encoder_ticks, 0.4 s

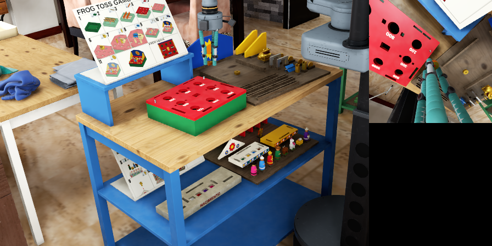R joints 16 -54 48 89 -8 50 -62, 543 229 154, -2 6 -100, 99 -13 -2, 30. Torso joints 848. Base. Camera -751 1486 816, 68 -57 -46, -67 -74 -8
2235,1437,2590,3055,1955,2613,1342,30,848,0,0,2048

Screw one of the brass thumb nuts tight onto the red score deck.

2170,1477,2678,2978,1907,2612,1346,1,848,0,0,2048
